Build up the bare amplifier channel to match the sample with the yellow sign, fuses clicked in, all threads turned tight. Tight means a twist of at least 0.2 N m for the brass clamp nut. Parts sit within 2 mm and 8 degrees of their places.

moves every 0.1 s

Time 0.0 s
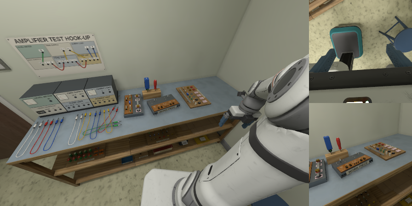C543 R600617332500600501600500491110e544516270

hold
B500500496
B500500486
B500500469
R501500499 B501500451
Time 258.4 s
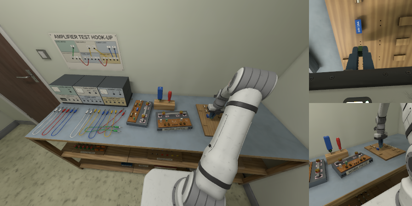C543 R609661384500600501600500490009e572544321

R469472497499526500500
R459484497499534500500
R455495497500537500500
R454500497500538500500
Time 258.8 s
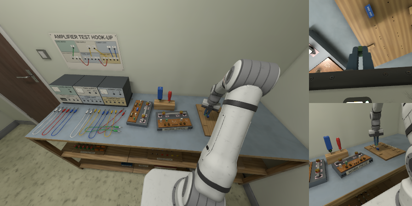C543 R593653383501600501584500446008e562537317

R453500497500539501500
R453499497500539501500
R454501497500539501500
R455505497500538500500
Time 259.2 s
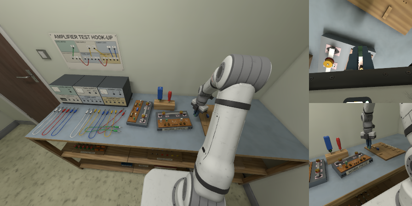C543 R573654382500600501540500408008e552533316

R459511497500535500500
R474516498500522501500
R490518499501509501500
R498514499
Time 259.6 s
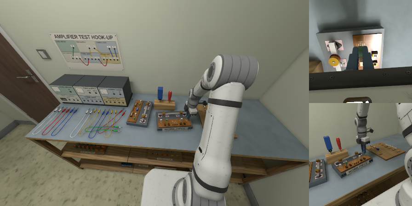C543 R561660381500600501507501400008e548534318

R500507500500501500500
hold
R500500500
hold
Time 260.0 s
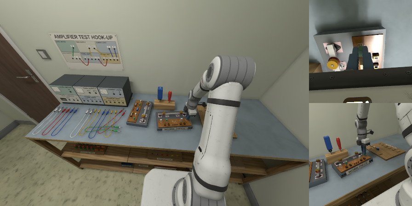C543 R560662381500600501506501400008e548535319

hold
R500501500
R501502500
R500503500
R500504500
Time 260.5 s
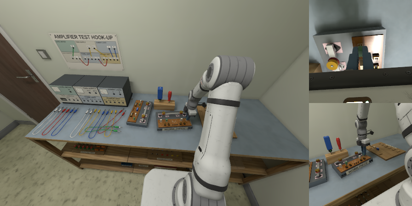C543 R561663381500600501506501400008e548535320

R500504500
R500504500
hold
hold
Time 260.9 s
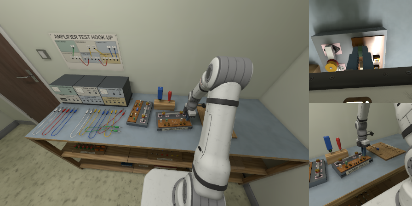C543 R561664381500600501506501400008e548536321

hold
R500501500
R500503500
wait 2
R500501499500500500510
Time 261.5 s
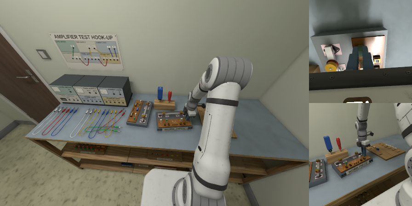C543 R561665381500600501506501400008e548536321

hold
hold
hold
hold
hold
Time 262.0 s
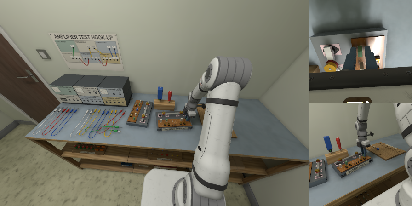C543 R561665381500600501506501400018e548536321

R500493500
R501485501500499500509
R504475501500497500500
R510470503500492500500
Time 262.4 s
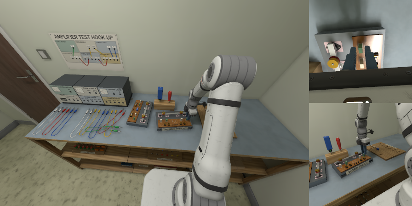C543 R561659381500600501508501400020e548534318

R524479507500481500500
R538492511499469500500
R546500514499464501500
R546501514500463501500
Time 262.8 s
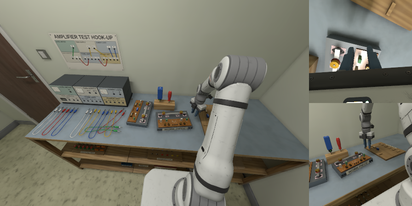C543 R576654385499600500547500412027e554535318

R545500513500462500500
R545500513500462499500
R546500513500463500500
R545502513500463500500
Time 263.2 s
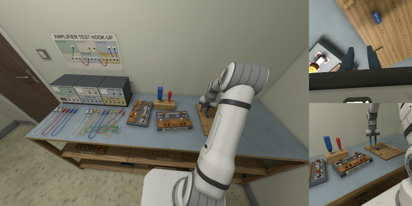C543 R596654391499600500587500451027e564542323

R542511512501466500500
R535521510501471500500
R521524506500482499500
R508521502500493499500
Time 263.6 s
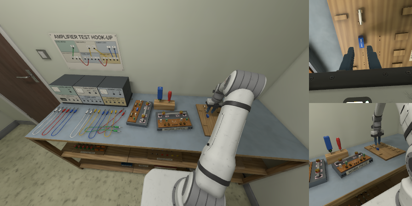C543 R610661395499600500599501490027e573551328

R501513500
R500506500
hold
R499500500
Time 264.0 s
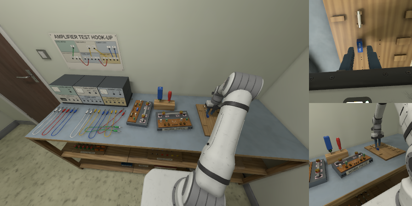C543 R611665396500600500600500491027e574553329

hold
hold
R500505500
R500510500
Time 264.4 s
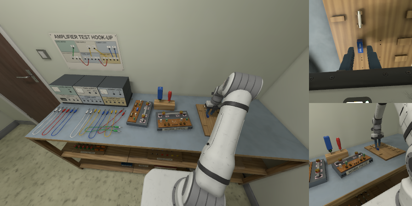C543 R611666396500600500600500491027e574553330

R500514499501500500500
R499514499
R499511500
R500508500
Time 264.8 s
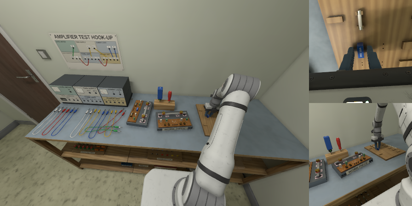C543 R611672396500600501600500491027e575556331

hold
hold
R500499500500500499479
hold
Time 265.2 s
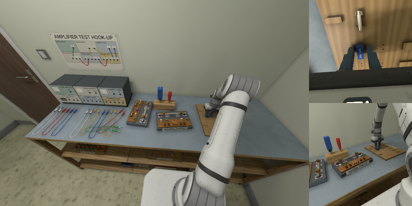C543 R611672396500600501600500491027e575556332

hold
hold
hold
hold
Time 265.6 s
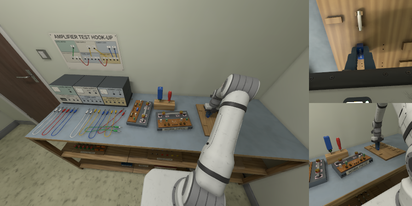C543 R611672396501600501600499491012e575556332

hold
hold
R500494500
R500486500
R500474500
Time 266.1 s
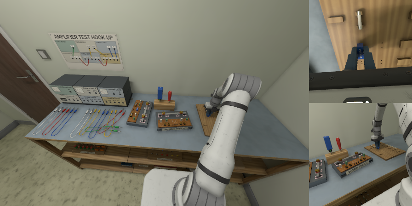C543 R611669396501600501600499491012e574555331

R497466499500501501500
R485464496500508500500
R470469493500516500500
R457481490500522500500
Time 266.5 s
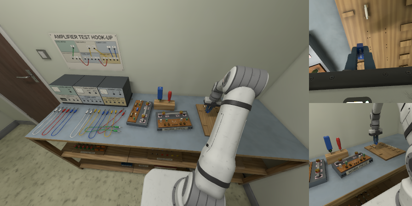C543 R602654394501600501597500475012e568545325

R450494488500526500500
R447500488499528501500
R447500488499529501500
R447499488500529501500
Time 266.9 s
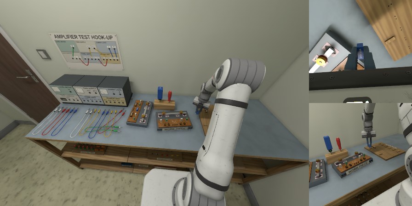C543 R579654388501600500577500437012e557537320

R447499488500528500500
R447499488500528500500
R448500488500529501500
R448500488500529501500
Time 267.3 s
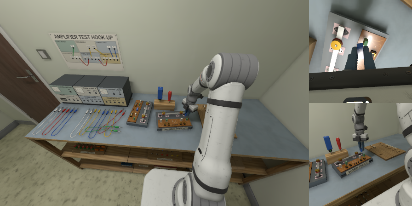C543 R555654383500600501544500410012e546532316

R448501488500528501500
R450507489500527501500
R457514490500524500500
R474519494500514500500
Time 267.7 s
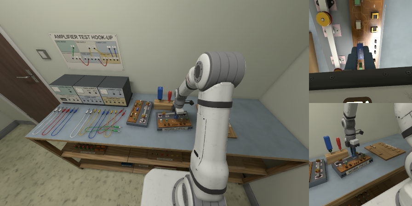C543 R535658379501600500508500400012e536531315

R490519498500505501500
R499513500
R500506500
hold
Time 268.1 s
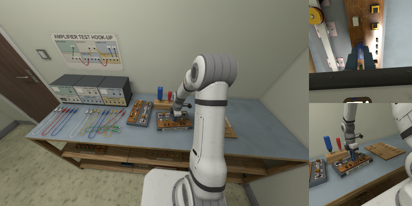C543 R534663379500600500506500400012e535533318

hold
R501500500
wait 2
R500501500
R499503499
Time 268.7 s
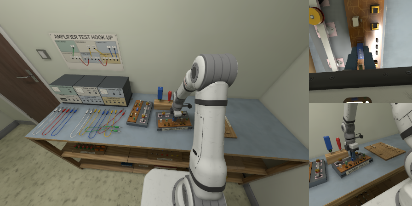C543 R534663379500600500507500400012e535533319

R499505499
R500506500
hold
R500501500
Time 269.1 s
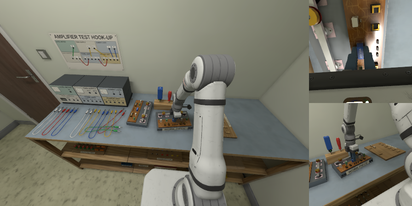C543 R534665378500600500507500400012e535534320

hold
hold
R500501500
R500502500
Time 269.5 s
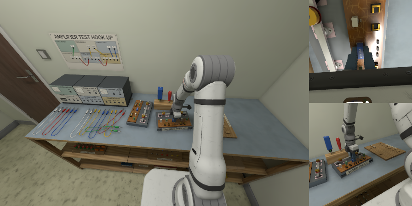C543 R534666378500600500507500400012e535534320

hold
hold
R500501500500501500510
hold
hold
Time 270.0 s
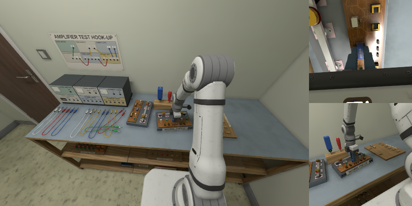C543 R534666379500600500506500400014e535535320

hold
hold
hold
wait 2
R500493500
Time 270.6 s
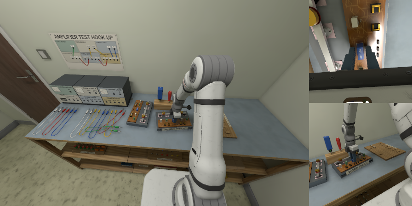C543 R534666378500600500506500400022e535535321

R501484500500500500496
R504473501500502501500
R510468504500506502500
R526478511501517504500
